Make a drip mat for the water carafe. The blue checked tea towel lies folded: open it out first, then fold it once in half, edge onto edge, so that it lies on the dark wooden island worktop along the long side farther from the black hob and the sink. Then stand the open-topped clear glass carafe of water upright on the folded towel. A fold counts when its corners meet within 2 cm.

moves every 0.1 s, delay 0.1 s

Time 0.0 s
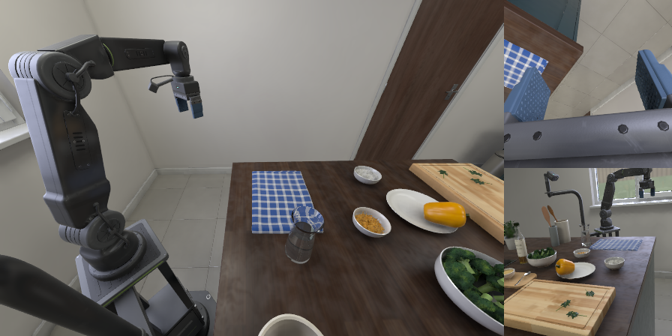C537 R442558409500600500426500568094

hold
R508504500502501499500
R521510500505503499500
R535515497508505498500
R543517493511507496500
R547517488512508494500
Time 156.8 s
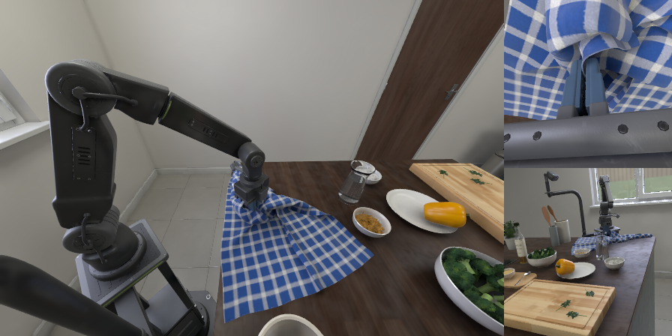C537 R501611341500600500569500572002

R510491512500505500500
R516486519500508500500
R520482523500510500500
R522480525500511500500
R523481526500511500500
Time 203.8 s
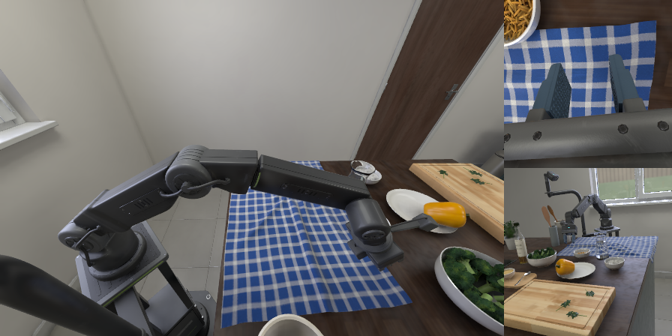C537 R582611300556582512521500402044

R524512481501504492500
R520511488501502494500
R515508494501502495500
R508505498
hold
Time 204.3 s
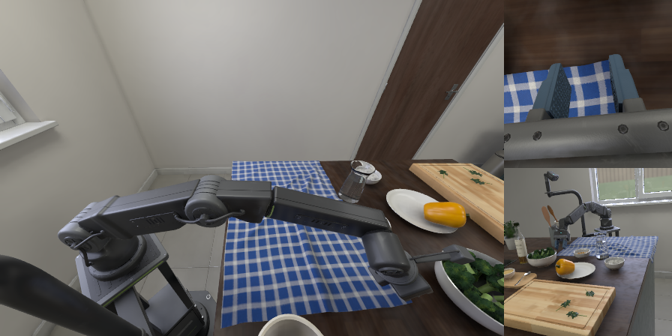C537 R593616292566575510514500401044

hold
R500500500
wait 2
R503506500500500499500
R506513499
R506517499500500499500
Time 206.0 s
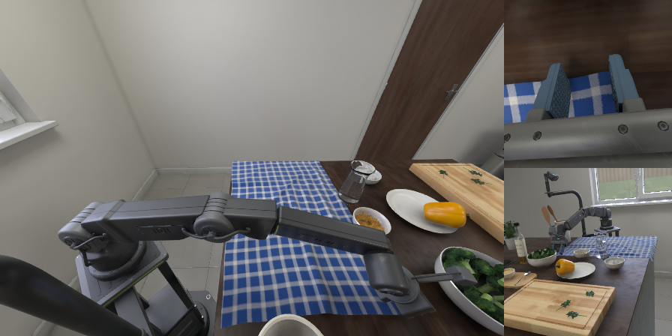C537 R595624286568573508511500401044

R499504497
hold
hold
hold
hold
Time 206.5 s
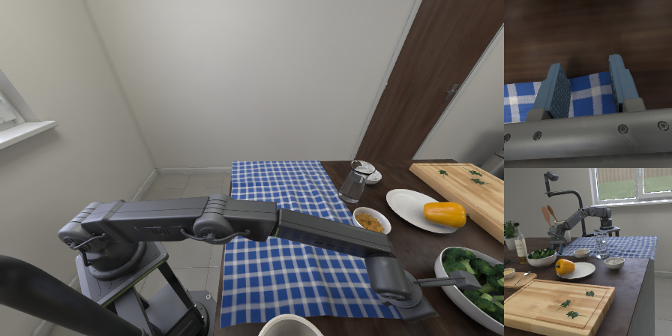C537 R595624285568573508511500401044

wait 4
R499504499500501501490
R499504499500501501490
R499504500500500501490
R499504500500500501490
R499504500500500500490
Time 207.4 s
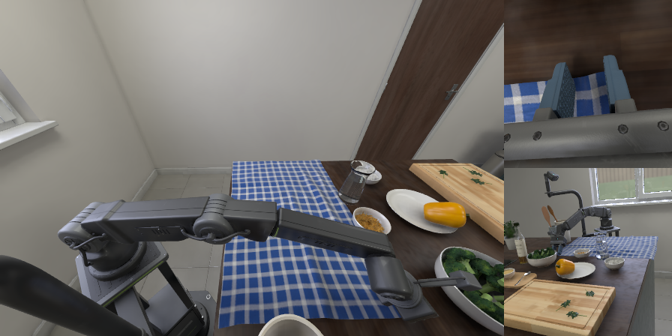C537 R595624285568573507511500401034

R499504500500500500490
R499504500500500501490
R499504500500500501490
R500504500500500501490
R500504500500500501490
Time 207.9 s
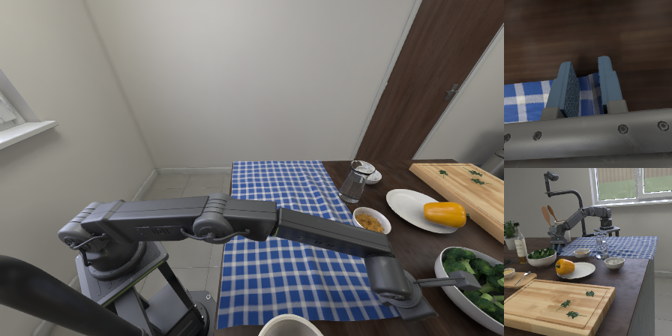C537 R595624285568573507511500401024

R499504500500500501490
R499504500500500501492
R499504500500500501493
R499504500500500501493
R499504500500500500493
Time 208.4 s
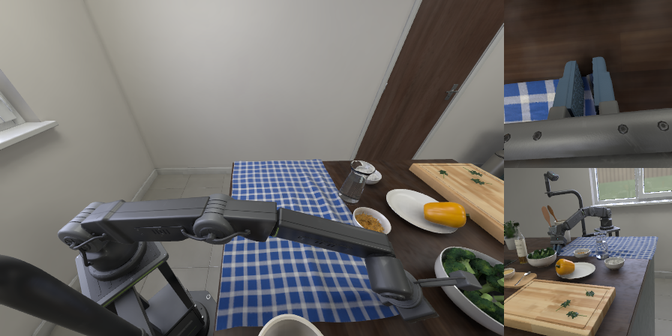C537 R595624285568573507511500401006

hold
R499504500500500501495
hold
hold
hold
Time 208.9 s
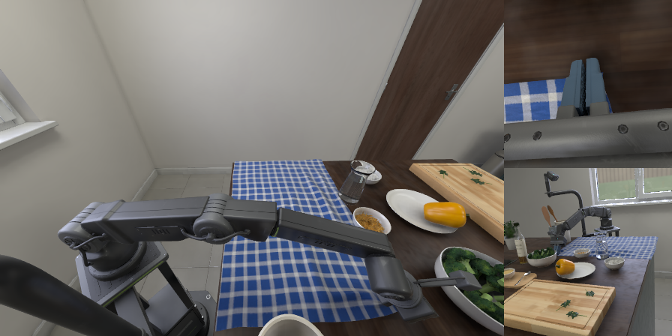C537 R595624285568573507511500401002

R498502501
R495495502500500502500
R493489502
R495489501500500501500
hold
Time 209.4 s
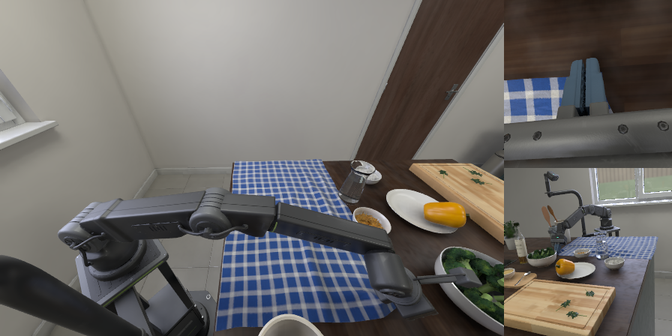C537 R593621286567574507511500401002

hold
R494492501500500502500
R487484502499500504500
R478475503499500506500
R471473503499500508500
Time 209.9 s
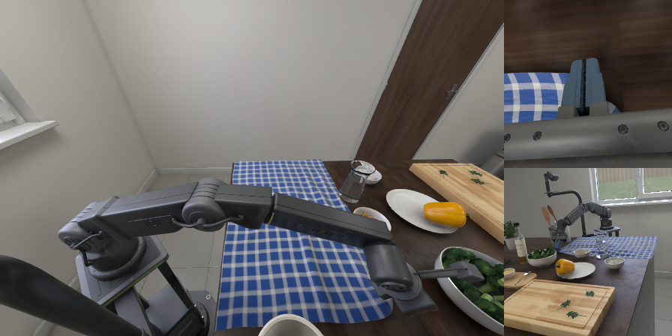C537 R588615286563578507511500401002

R466471504499500512500
R463473504499500516500
R460475505498500517500
R457477505498500517500
R455481505498500517500
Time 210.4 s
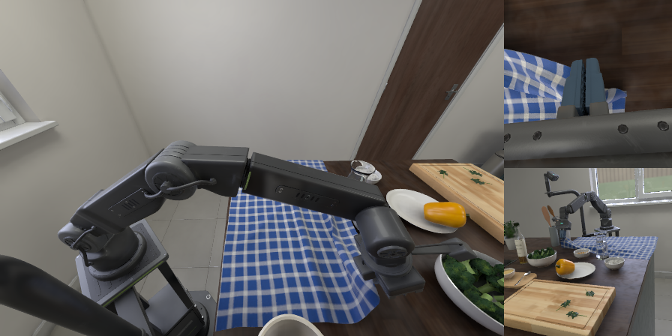C537 R568601288541591504511500401002

R454484504499500517500
R453489504499500516500
R451492504499500516500
R450497503498500516500
R451501503498499516500
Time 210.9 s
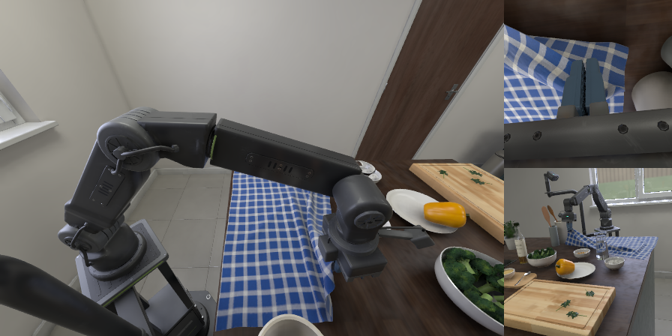C537 R543595290515599501510500401002

R452506502499500512500
R455508501500500507500
R460509500500500504500
R466509500500500503500
R474508500
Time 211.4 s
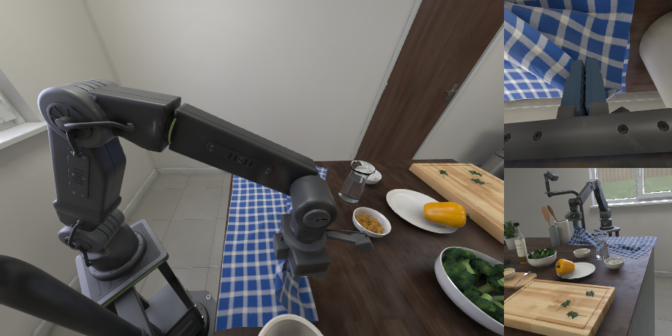C537 R521599290502600500511500401002

R481506500500500502500
R490503500
hold
R500500500
hold
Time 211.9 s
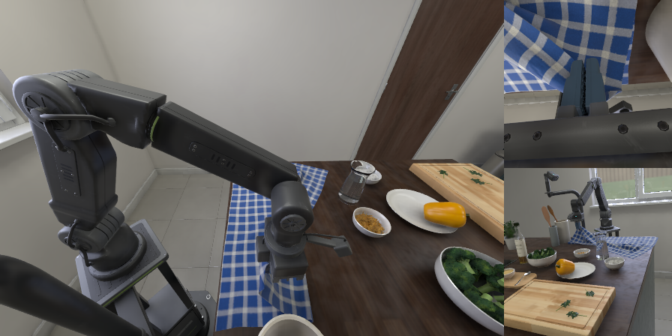C537 R516601290500600500511500401002

hold
R499500499
R491504499
R481508498
R471512497
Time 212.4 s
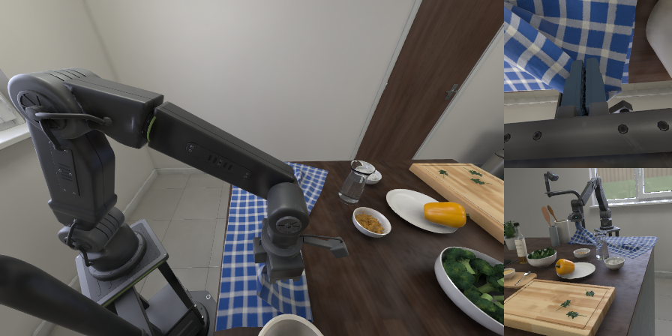C537 R512603290500600500511500401002

R466515496
R464517495
R465518495
R468518495
R473517496
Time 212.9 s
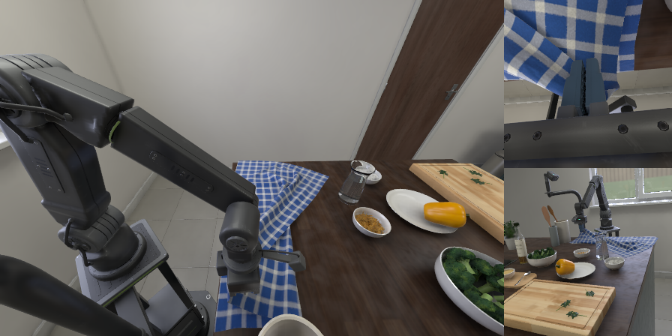C537 R494611287500600500511500401002

R480513497
R486509498
R493505498
hold
R499500500
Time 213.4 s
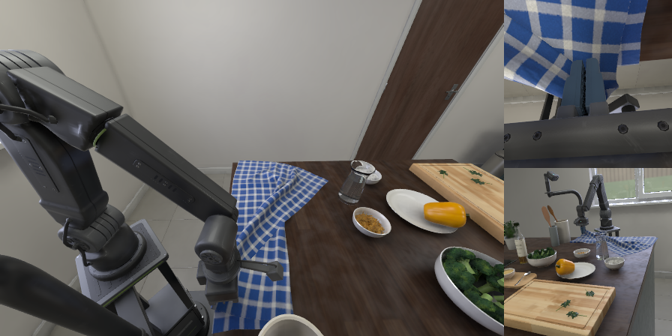C537 R488616286500600500511500401002

hold
hold
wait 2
R507493501
R513486501
R520479502
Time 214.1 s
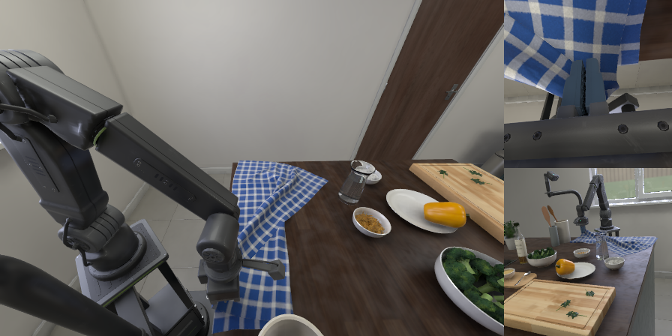C537 R490613286500600500511500401002

R525476502
R530475503
R533478503500499500500
R534482503
R534486503
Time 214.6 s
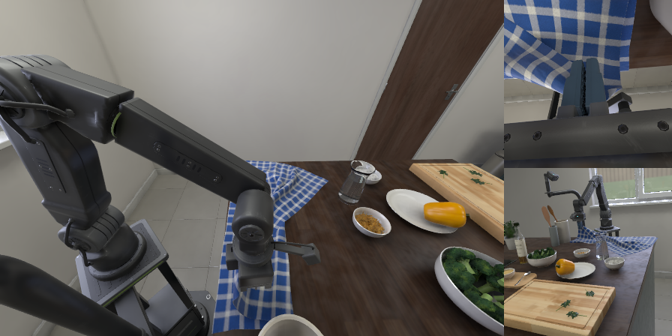C537 R506601288500600500512500401002

R531489503500499500500
R527492503
R521494502
R516496501
R509498500
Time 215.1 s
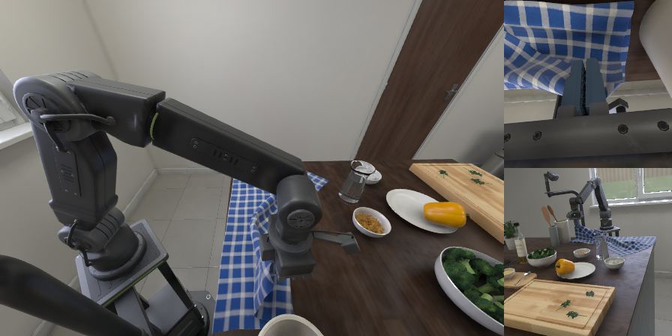C537 R519597289499600500512500401002

R503499500
hold
hold
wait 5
R509496501500499498500
R519492501500499496500
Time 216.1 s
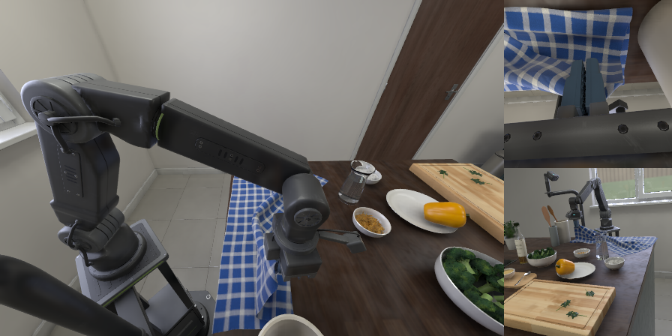C537 R521596289501600500513500401002

R529487501500499495500
R534485501501499494500
R539483502501499493500
R540482502501499492500
R540482502501499492500
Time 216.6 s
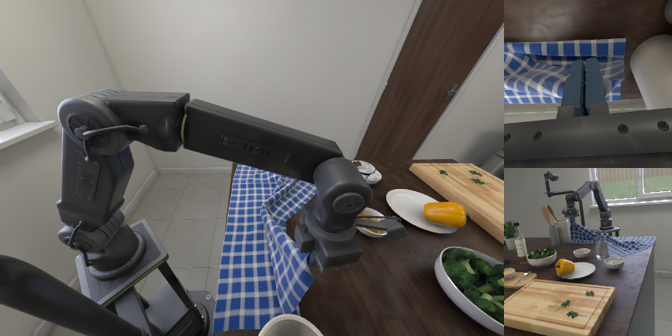C537 R541587290513599502515500401002

R538483501501499493500
R534485501501499494500
R529487501501499494500
R524489501500499495500
R517492501500499497500
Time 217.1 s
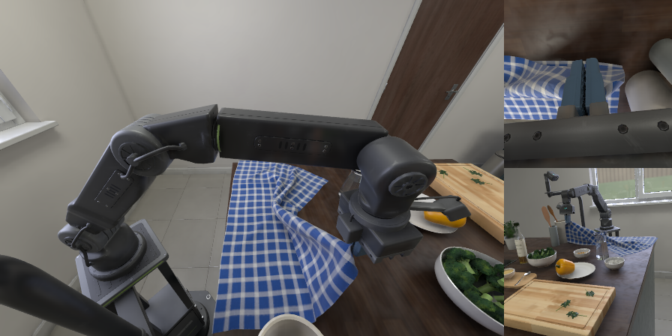C537 R556580291523597503516500401002

R500501500500500500500
R483509499500501503500
R469515498499501506500
R462519499499500508500
R459521499499500509500
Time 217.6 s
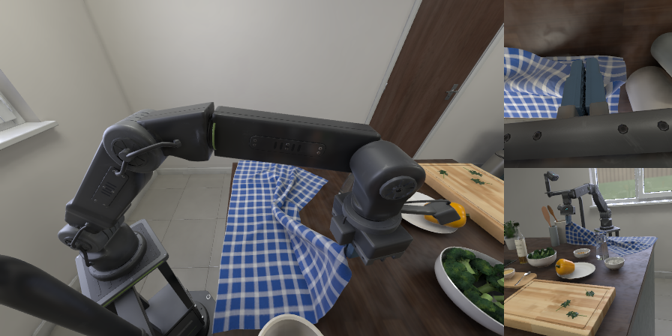C537 R544586291514599502515500401002

R459522498499501509500
R459522498499501508500
R460523498499501507500
R462525498499501505500
R464527498499501504500
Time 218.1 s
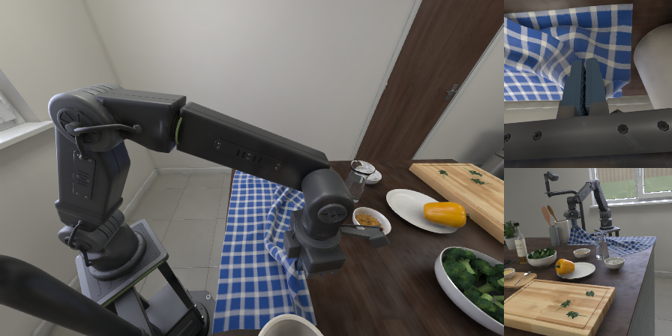C537 R525598290503600501514500401002

R466528498499501503500
R469528498
R474526499500500501500
R480523499
R486518499
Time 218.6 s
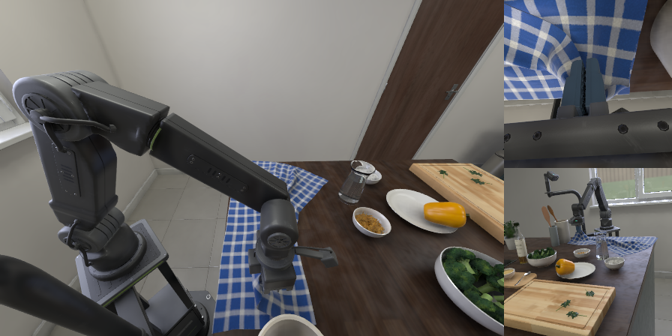C537 R510611289500600500513500401002

R490513499
R495507500
hold
R500500500
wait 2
R498499500500489500500
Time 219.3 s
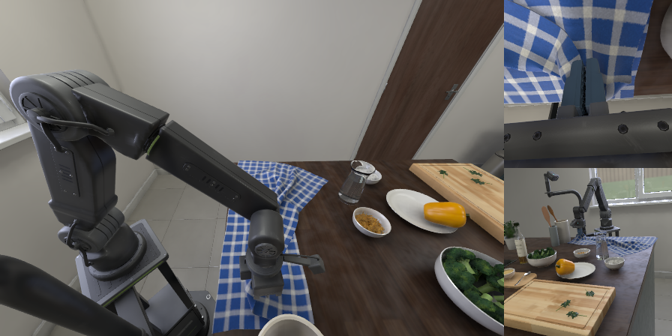C537 R508615288500600500513500401002

R495498499500478500500
R494498499500473500500
R494498499500472500500
R494499499500472501500
R493499499500472500500
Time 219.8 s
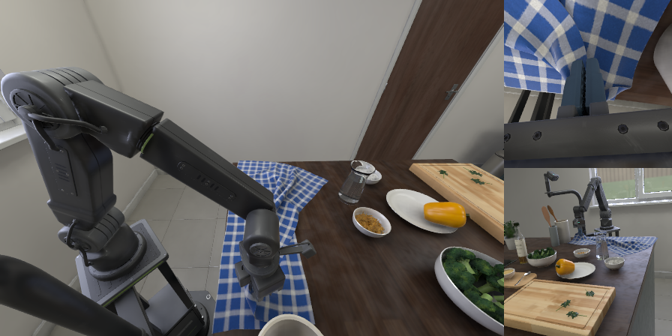C537 R505614288500600500551500414002

R493499499500472500500
R494500499500473500500
R494501499500473500500
R493501499500472500500
R493501499500472500500
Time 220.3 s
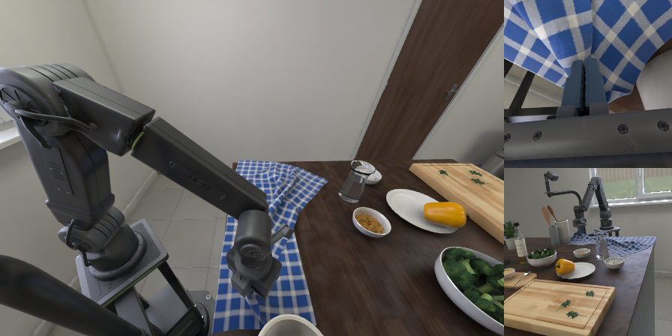C537 R502614287500600500586500449002

R493502499500472500500
R493503499500472500500
R492503498500473500500
R492503498500473500500
R493503499500474500500
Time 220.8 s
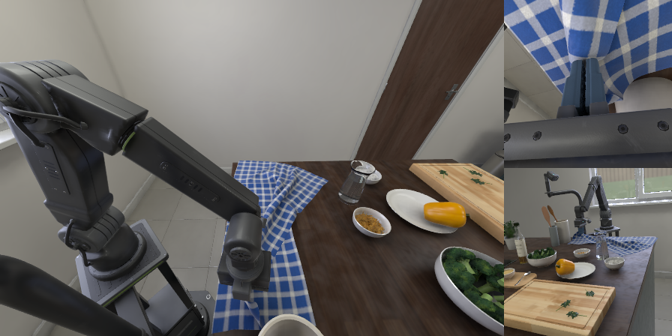C537 R497616287500600500600500501002

R496502499500483501500
hold
R500500500499499500500
hold
hold
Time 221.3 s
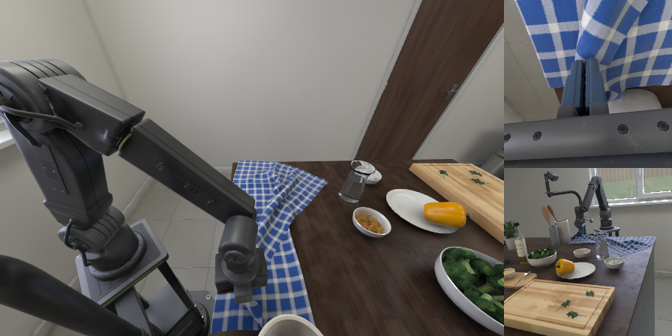C537 R496616286500600500599500516002

hold
hold
R500500500500500500538
hold
hold
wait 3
